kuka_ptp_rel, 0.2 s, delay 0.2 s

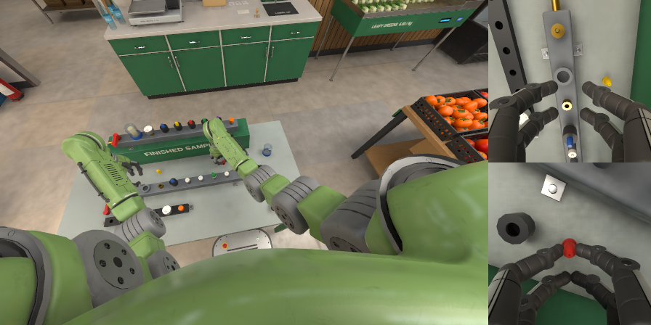R joints -26 33 -1 60 143 112 54, 549 33 851, 0 0 -100, -42 91 0, 10, tips 18 -13 146, 18 13 146, -18 8 144, -18 -6 144. L joints 30 -8 57 63 121 146 -96, 452 411 970, 1 0 -100, 99 -12 1, 28, tips 18 22 147, 18 -22 146, -18 -22 146, -18 21 146. Torso joints 804. Base. Head -10 62. Camera 98 -9 1632, 46 -9 -88, -18 -98 0

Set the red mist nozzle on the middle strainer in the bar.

R: PTP_REL {A1 -2.05, A2 -2.16, A3 5.13, A4 4.02, A5 -7.39, A6 11.60, A7 -5.33}
R: GRIP(0.0)
L: PTP_REL {A1 0.03, A2 0.06, A3 -0.04, A4 -0.03, A5 0.03, A6 -0.03, A7 -0.01}
